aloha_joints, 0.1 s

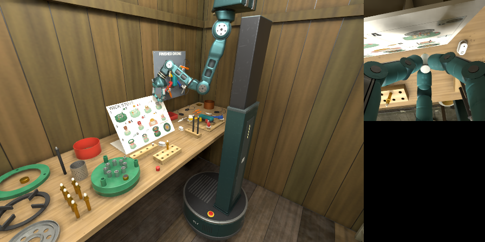R joints -28 8 119 14 -89 163, 402 203 1023, 0 1 -100, -64 -77 -1, 8, tips 0 -11 152, 12 7 152, -10 6 152. Torso joints 822. Base. Camera -443 964 1352, 59 -70 -40, -76 -65 1
[-0.488, 0.144, 2.078, 0.249, -1.557, 2.844, 0.05, 0.000, -0.011, 0.152, 0.012, 0.007, 0.152, -0.010, 0.006, 0.152, 0.822, 0.000, 0.000, 0.000]

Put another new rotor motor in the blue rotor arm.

[-0.336, 0.093, 2.167, 0.240, -1.596, 2.852, 0.00, 0.000, -0.006, 0.150, 0.005, 0.003, 0.149, -0.003, 0.001, 0.149, 0.822, 0.000, 0.000, 0.000]
